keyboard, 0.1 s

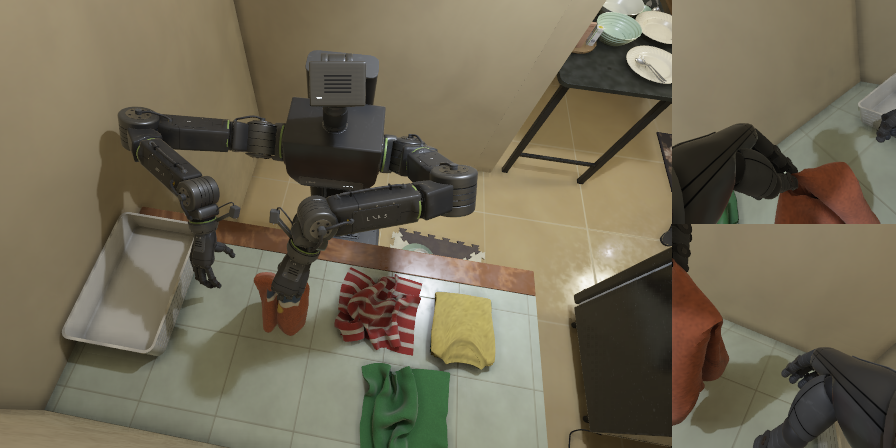R -255 856 319, 30 94 -13, -32 -2 -95, 70, tips 12 -1 104, 18 81 105, 3 81 105, -11 82 102, -23 81 89. L -105 769 250, -24 97 8, 31 0 95, 0, tips 13 -34 105, 19 -44 106, 3 -43 106, -11 -38 103, -24 -40 91. Base. Camera 1909, 2 89 46, 100 -2 0

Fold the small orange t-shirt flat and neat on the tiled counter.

R> d3 r9 s2 k1 l3 L> r2 s1 i1 j2
